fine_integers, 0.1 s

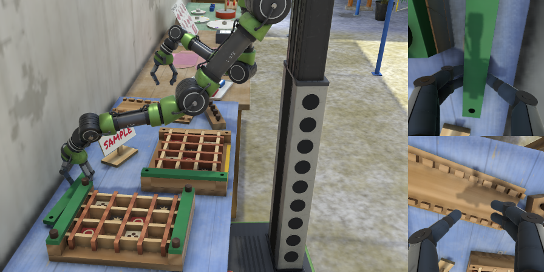R 438 -390 150, -1 0 -100, -99 -15 1, 48, tips 0 -33 145, 12 32 147, -12 32 147. L 713 281 33, 1 1 -100, 97 -24 0, 30, tips 0 22 144, 12 -25 146, -12 -25 146. Base. Camera 321 1598 914, -3 -88 -47, -100 3 1
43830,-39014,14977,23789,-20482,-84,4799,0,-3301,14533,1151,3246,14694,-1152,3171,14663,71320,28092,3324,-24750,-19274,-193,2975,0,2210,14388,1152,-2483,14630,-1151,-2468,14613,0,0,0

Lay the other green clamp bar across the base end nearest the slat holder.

43813,-39018,14972,23793,-20487,-80,4841,0,-3223,14560,1152,3271,14683,-1151,3106,14661,71247,27989,6234,-24595,-19152,-496,1513,0,-692,12986,1152,236,13618,-1151,242,13617,-1,-7,-3
